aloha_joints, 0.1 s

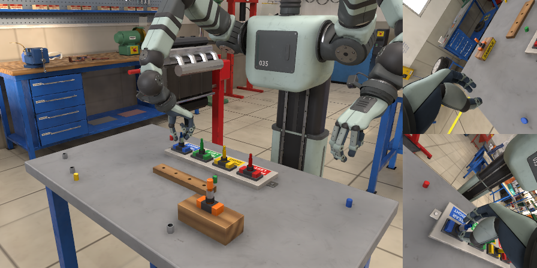R joints 123 -1 5 92 -19 -64 -145, 411 -145 63, 1 0 -100, -96 28 -1, 19, tips 12 23 105, 20 55 105, 5 55 105, -8 34 55. L joints 146 9 -44 124 -46 2 -44, 433 349 152, -1 0 -100, -97 26 1, 22, tips 12 -22 105, 20 -56 105, 5 -56 105, -9 -34 55. Torso joints 768. Base. Camera 1074 538 411, -70 -63 -34, -67 74 0
[2.554, 0.149, -0.769, 2.169, -0.803, 0.031, -0.761, 0.27, 0.012, -0.022, 0.105, 0.020, -0.056, 0.105, 0.005, -0.056, 0.105, -0.009, -0.034, 0.055, 2.143, -0.012, 0.081, 1.614, -0.334, -1.110, -2.534, 0.24, 0.012, 0.023, 0.105, 0.020, 0.055, 0.105, 0.005, 0.055, 0.105, -0.008, 0.034, 0.055, 0.768, 0.000, 0.000, 0.000]

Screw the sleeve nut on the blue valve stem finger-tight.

[2.555, 0.149, -0.769, 2.170, -0.804, 0.030, -0.762, 0.27, 0.013, -0.022, 0.105, 0.020, -0.056, 0.105, 0.005, -0.055, 0.105, -0.009, -0.034, 0.055, 2.149, -0.237, -0.032, 1.582, -0.411, -1.173, -2.812, 0.23, 0.013, 0.023, 0.105, 0.020, 0.055, 0.105, 0.005, 0.054, 0.105, -0.008, 0.034, 0.055, 0.768, 0.000, 0.000, 0.000]
